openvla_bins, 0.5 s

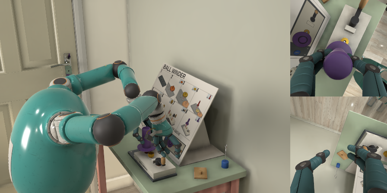R 100 219 1335, 34 88 33, -67 -2 74, 44, tips 0 -31 146, 12 30 147, -12 30 147. L 5 197 1597, 28 95 12, -68 28 -67, 33, tips 0 26 145, 12 -23 146, -12 -25 146. Base. Camera 1722, -3 -94 -33

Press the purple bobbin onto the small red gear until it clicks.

128 128 128 128 128 128 90 128 128 128 128 128 128 128 128 128 128 135 131 128 128 128 35 128 124 125 128 131 126 128 131 126 128 128 128
